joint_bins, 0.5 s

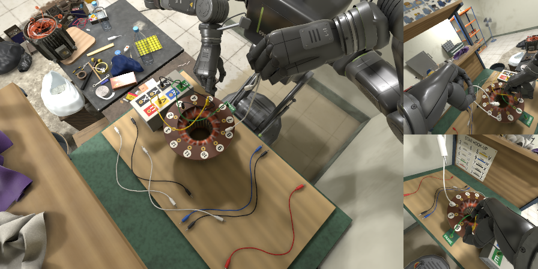R joints 98 31 -70 122 74 -78 80, 391 28 258, -11 32 -94, 94 34 1, 14, tips 17 26 106, 17 68 108, 6 43 74, -10 40 66, -21 39 59. L joints 120 52 -59 99 103 -82 30, 427 166 497, 17 -32 -93, -82 48 -31, 0, tips 18 -40 107, 20 -51 108, 6 -45 63, -10 -43 56, -22 -42 51. Torso joints 261. Base. Camera 687 294 832, -23 -29 -93, -74 67 -2

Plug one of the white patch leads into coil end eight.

131 119 128 161 122 114 169 39 128 128 128 128 128 128 128 128 128 128 128 128 128 128 128 137 118 140 109 153 115 83 1 128 128 128 128 128 128 128 128 128 128 128 128 128 128 128 128 128 128 128
